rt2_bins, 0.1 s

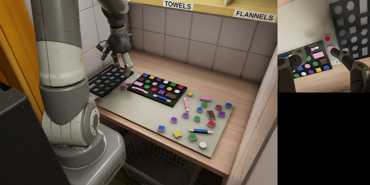R 476 170 138, 0 1 -100, 38 93 1, 46, tips 0 -43 176, 30 124 157, 0 26 178, -30 124 157. Camera -145 -361 647, 64 45 -63, 55 -83 -4

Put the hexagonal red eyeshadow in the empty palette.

0 129 131 119 127 128 123 200 128 131 128 128 128 128 128 128 128 128 128 128
